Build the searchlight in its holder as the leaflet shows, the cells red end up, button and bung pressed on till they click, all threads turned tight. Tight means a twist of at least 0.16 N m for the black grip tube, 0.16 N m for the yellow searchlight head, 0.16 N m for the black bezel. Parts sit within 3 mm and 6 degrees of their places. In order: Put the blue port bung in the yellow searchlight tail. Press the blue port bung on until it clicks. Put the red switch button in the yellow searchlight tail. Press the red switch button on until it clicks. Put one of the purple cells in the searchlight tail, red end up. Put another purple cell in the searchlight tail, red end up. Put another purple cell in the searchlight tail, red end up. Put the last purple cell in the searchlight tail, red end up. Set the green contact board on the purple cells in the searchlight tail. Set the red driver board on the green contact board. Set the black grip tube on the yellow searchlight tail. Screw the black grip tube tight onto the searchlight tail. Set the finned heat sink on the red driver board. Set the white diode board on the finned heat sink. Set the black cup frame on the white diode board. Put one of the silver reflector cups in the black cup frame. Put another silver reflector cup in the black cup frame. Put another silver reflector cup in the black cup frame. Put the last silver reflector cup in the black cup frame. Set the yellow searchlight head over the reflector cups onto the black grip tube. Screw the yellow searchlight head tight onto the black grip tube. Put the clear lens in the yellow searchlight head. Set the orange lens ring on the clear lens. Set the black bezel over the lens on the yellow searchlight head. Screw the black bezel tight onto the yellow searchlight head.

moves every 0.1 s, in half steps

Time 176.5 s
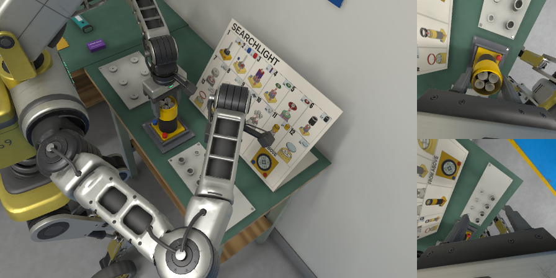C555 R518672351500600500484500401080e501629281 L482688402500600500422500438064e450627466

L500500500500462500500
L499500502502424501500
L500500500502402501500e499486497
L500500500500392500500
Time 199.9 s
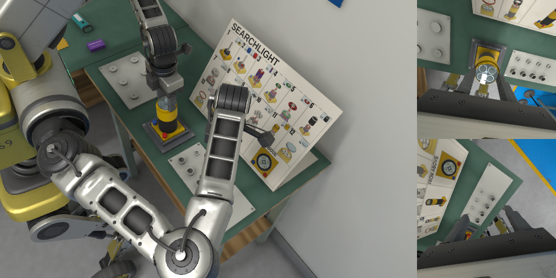C555 R518672351500600500484500401080e501629281 L481681402500600500559500419047e449618465

L500500500500500500497
L500500500500500500510
hold
hold
hold
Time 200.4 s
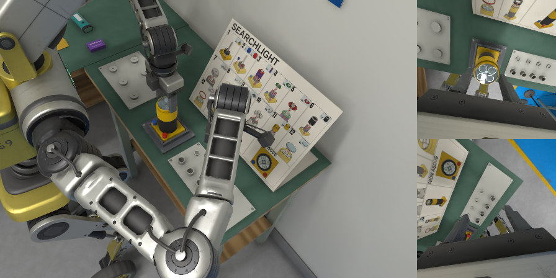C555 R518672351500600500484500401080e501629281 L481681402500600500559500419057e449618465

L500496500
L500484500
L500472504
L496462528
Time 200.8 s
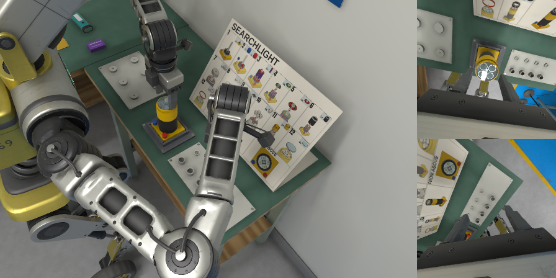C555 R518672350500600500484500401080e501629281 L481676403501600500559500419057e448617465

L493464558500500500530e462480540
L489496581
L487532593
L487548598
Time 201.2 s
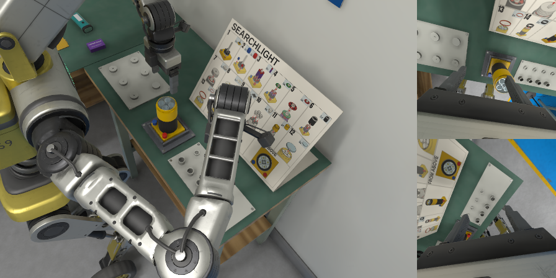C555 R518672351500600500484500401080e501629281 L479678421501600500559500419087e438617477

L488550599
L498552598
L513552596
L532548591
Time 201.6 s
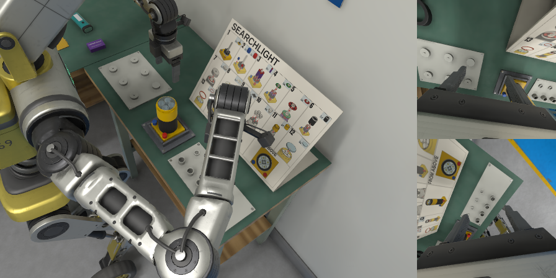C555 R518672351500600500484500401080e501629281 L479687440500600500559500419087e427625488

L549546585e493524508
L565544577e515520494
L575540571
L579538567
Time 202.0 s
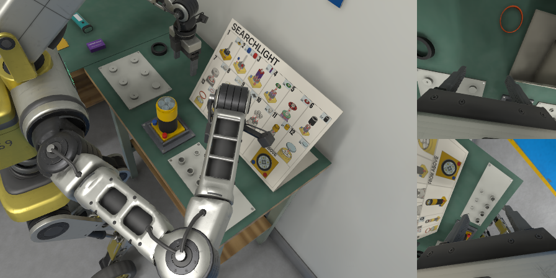C555 R518672351500600500484500401080e501629281 L495698459500600500559500419087e428631488

L583538560500500500500
L587536549
L587532537
L577526527
